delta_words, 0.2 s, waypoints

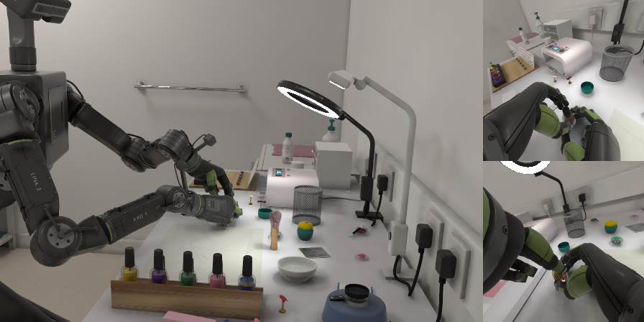R -33 436 1326, 15 58 80, 99 -14 -8, 23, tips 16 28 124, 25 67 126, 6 65 125, -10 43 56, -22 42 51. L -37 401 1335, 40 90 -18, -46 2 -89, 29, tips 15 -25 125, 23 -69 126, 7 -69 126, -10 -40 66, -21 -39 60. Base. Camera 455, 1 21 98, 100 -3 0

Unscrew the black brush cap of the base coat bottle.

R down 1 tipaway 0 close 15t502529489i497480493m500488495r500500500l501499501 L up 1 tipaway 4 cw 1 tipleft 8 open 1t500500500i500500500m500500500r500500500l500500500 B500500500
